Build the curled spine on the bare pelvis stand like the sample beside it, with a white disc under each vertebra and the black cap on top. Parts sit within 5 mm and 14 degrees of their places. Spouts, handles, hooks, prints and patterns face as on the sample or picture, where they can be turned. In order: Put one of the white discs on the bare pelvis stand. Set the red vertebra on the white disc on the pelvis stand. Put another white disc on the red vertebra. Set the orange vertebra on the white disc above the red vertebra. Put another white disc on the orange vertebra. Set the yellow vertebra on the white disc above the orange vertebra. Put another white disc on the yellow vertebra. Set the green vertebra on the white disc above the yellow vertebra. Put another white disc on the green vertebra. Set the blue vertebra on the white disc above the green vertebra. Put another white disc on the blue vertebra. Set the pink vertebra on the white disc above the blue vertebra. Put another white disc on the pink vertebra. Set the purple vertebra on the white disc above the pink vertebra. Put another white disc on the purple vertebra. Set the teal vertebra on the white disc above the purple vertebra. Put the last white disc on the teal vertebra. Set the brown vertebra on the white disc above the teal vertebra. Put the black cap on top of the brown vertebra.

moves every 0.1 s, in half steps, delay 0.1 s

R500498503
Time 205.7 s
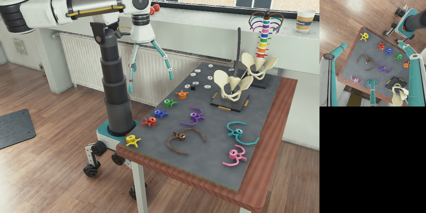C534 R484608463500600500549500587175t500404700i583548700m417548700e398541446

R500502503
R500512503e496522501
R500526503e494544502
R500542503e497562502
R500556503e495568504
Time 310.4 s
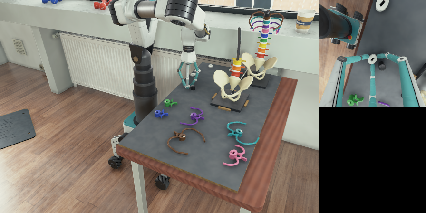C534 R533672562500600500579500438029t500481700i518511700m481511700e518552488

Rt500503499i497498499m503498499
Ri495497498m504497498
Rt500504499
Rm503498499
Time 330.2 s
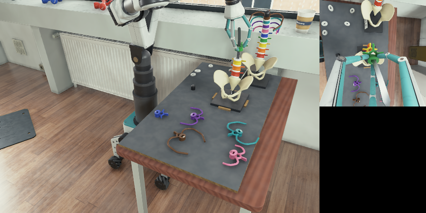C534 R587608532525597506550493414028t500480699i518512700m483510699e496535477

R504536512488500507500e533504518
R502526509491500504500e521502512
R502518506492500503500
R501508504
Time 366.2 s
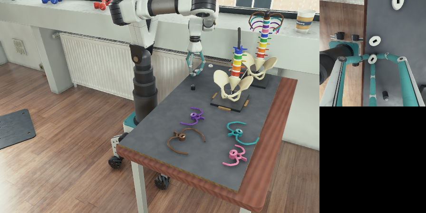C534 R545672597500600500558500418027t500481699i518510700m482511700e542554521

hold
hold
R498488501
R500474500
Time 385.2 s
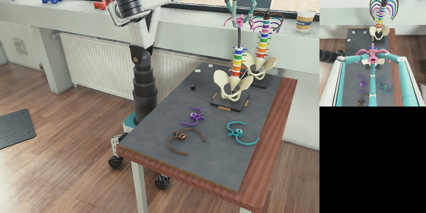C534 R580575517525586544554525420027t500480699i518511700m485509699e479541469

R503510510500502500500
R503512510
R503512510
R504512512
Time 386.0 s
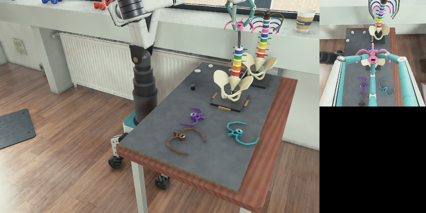C534 R581580520525587543553525419027t500480699i518511700m485509699e480542469

R518548534484500509500
R520556537479500513500
R518562539477500512500
R516558535477500512500
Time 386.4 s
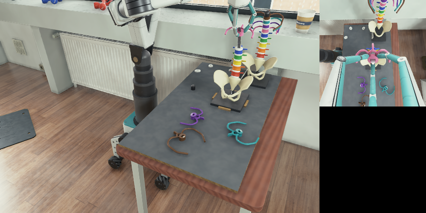C534 R584588524521591536551521417027t500480699i518511700m485509699e486540471

R512552531480500510500
R509544523483500507500
R507538520488500507500e530494518
R506528515489500505500
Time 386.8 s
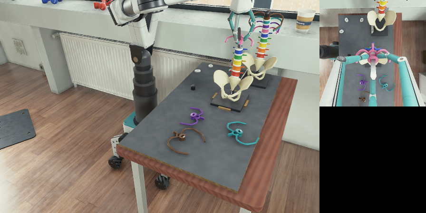C534 R586598528514596525550514415027t500480699i518511700m485509699e494538475

R503518510
R500508507
R500502503498500501500
R500500503
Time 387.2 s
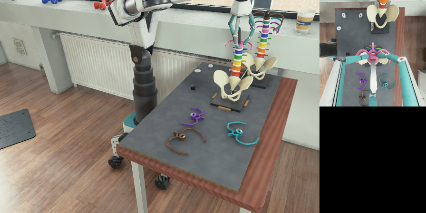C534 R587602530512597520550512414027t500480699i518511700m485509699e497537478

Rt501508498m510493497
hold
hold
Rt500504499i493496498m505497498
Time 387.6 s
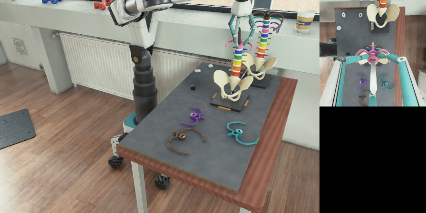C534 R587603530511597520550512414027t500480699i518511700m485509700e498537478

Rt500501500i501500500m501500500
R498498504t500499500i501500500m499501500
Rt500498500i501501500m499501500
Rt500498500i501501500m498501500
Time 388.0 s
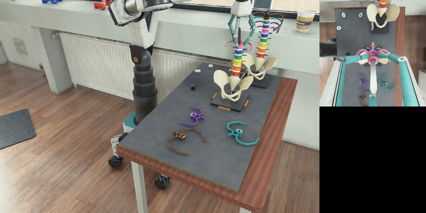C534 R587603530511597520550512414030t500478700i520512700m483510700e498537478

R500498503t500497500i502501500m498501500
Rt500495500i505502500m493504500
Ri503501500
Ri502500499
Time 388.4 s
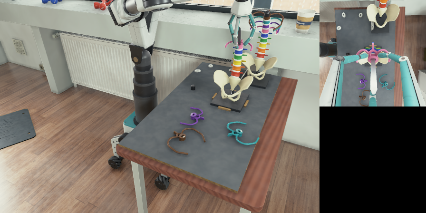C534 R587603530511597520550512414040t500474700i523514700m478513700e498537478

hold
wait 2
R497488502
R494476502
R484466509498502501500
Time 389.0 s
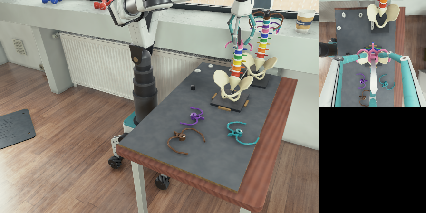C534 R586602530511597520550512414043t500472700i524514699m476514700e498537478

R475466523498504501500
R459474550497508502500
R447486576496512505500
R439508599493516508500e506468518
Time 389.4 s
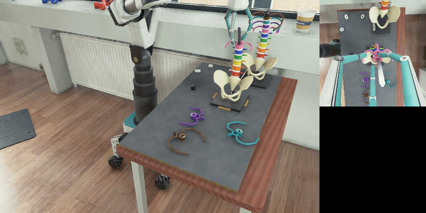C534 R582597534511598518547511413043t500472700i524514699m476514700e496534478

R437528613494518509500e519470526
R440548618493518510500
R445562617494518509500
R452576614493516508500
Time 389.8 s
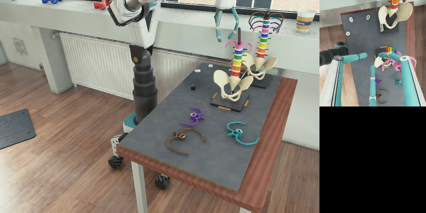C534 R571603552508599513538509408043t500472700i524514699m476514700e499529482

R460584611495516506500
R463590609495516506500e570496558
R465592605495518506500
R466594602495518504500
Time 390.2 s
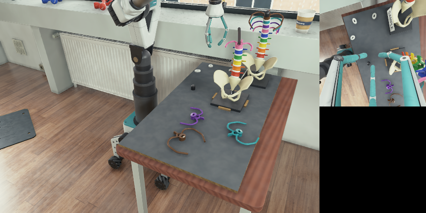C534 R565617570505599509528507404043t500472700i524514699m476514700e510528491

R467596601495516504500
R470598598495516504500
R470600598494516505500
R472602597494516505500e580532603
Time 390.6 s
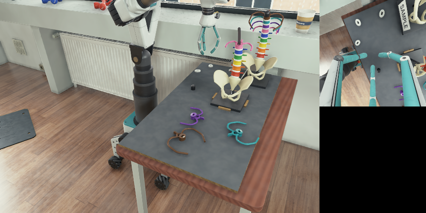C534 R559634587503600505518505402043t500472700i524514699m476514700e524529505

R472602597495516504500e574534607
R475598588495514504500
R478592578497512502500
R482580560496510501500
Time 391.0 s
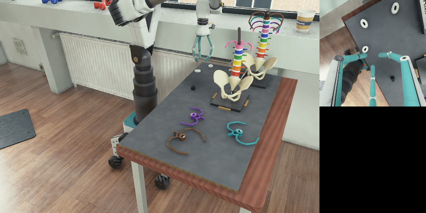C534 R555651602500600501509501400043t500472700i524514699m476514700e537534523

R486568545497508500500
R491548529
R496532515500502500500
R499518506
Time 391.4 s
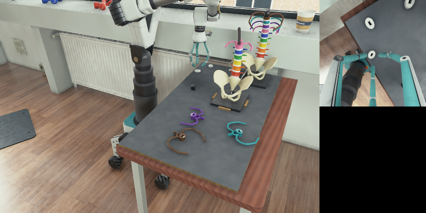C534 R553663609500600500505500400043t500472700i524514699m476514700e543541535

hold
hold
hold
R498500501500498500500
R500502503500496500500
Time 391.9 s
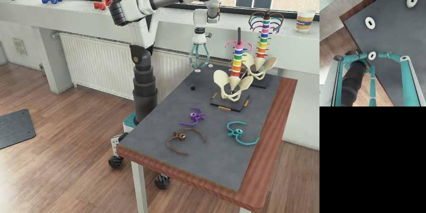C534 R553664609500600500505500400043t500472700i524514699m476514700e544542536

R500504503500492500500
R501508504500490500500
R501512504500488500500
R501514504500490500500
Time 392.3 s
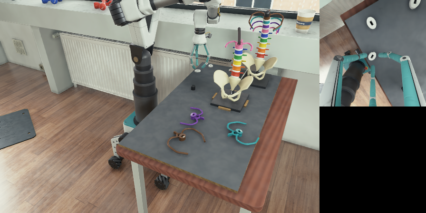C534 R553665610500600500509500400043t500472700i524514699m476514700e544543536

R500520503
R498522501500496500500
R498524501
R500520503
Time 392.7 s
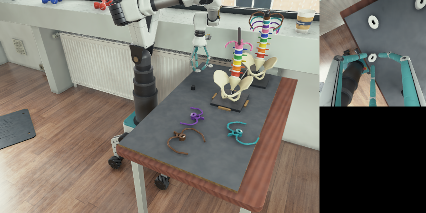C534 R553669610500600500513500401043t500472700i524514699m476514700e545546537

R500514503
R500508503
hold
hold
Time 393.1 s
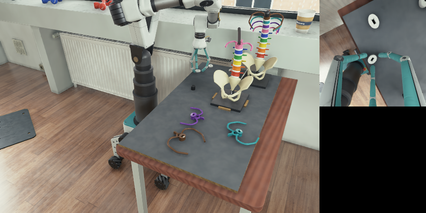C534 R553672610500600500514500401043t500472700i524514699m476514700e546548537

hold
Rt500503500i498499500m503498500
R498500501t500505500i496498500m505497500
Rt500505500i496498500m505497500
Rt500505500i496498500m505497500
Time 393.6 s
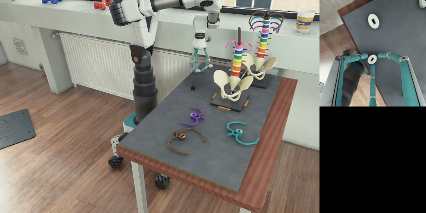C534 R553672610500600500514500401035t500477700i521512699m480512700e546548537

Rt500505500i496498500m505497500
Rt500505500i496498500m505497499
Rt500501500i496498500m502499499
Rt500503499i496497499m505497498
hold
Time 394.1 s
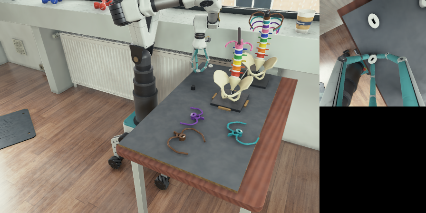C534 R553672610500600500514500401028t500481700i518511700m482511700e546548537

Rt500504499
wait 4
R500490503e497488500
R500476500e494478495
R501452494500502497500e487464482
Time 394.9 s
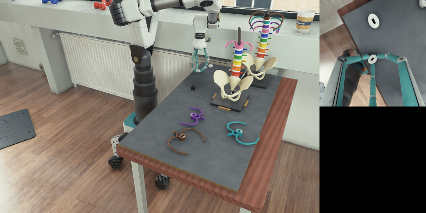C534 R553672610500600500514500401027t500481700i518510700m483510700e546548537

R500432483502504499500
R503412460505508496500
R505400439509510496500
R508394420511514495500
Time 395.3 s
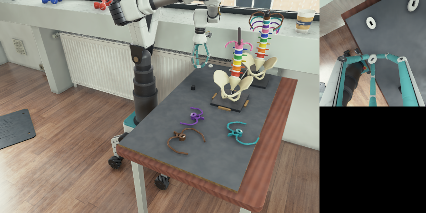C534 R553662607501600501512501401027t500481700i518510700m483510700e543541532

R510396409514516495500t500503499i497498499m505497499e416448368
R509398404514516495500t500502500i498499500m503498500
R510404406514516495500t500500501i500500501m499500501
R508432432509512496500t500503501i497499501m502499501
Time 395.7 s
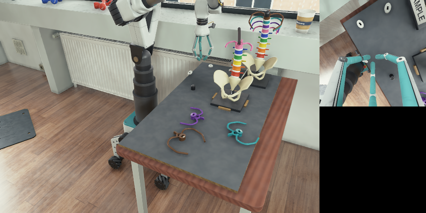C534 R555644593505599509503509400017t500485699i514508699m488507698e529531511

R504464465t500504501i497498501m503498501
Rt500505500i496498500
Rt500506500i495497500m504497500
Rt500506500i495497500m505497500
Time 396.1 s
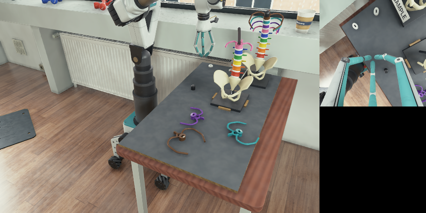C534 R556636584507599513498513401010t500489700i511506700m491505700e520529500

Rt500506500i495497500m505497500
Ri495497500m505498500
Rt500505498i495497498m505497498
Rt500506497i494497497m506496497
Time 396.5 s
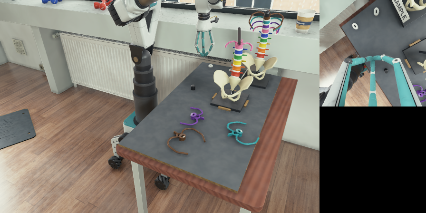C534 R556636584507599513498513401000t500495700i506504700m495504701e520529500

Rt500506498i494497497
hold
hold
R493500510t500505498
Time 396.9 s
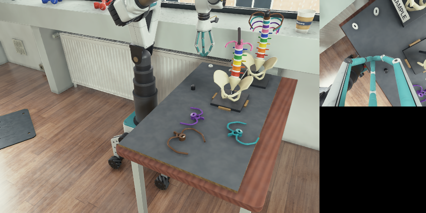C534 R556636584507599513498513401000t500496700i505504700m495504700e520529500

R484502519498500501500t500498499i501500499m500499499
R469508535497500502500t500486500i511506500m489506500
R456514552494500502500t500479500i517510500m482510500
R439522569494500502500t500482500i515509500m484509500
